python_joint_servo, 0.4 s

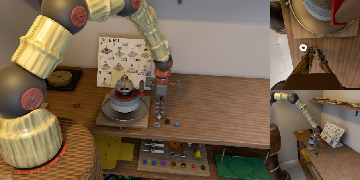R joints 44 48 33 65 0 34 -122, 508 -467 54, 0 0 -100, 98 -21 0, 17. Torso joints 396. Base. Camera -502 -225 840, 84 -9 -54, -11 -99 1
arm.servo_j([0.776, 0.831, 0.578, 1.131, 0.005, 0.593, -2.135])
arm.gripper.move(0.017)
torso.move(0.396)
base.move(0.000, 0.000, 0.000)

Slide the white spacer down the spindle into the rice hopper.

arm.servo_j([0.768, 0.678, 0.556, 1.216, 0.004, 0.687, -2.126])
arm.gripper.move(0.000)
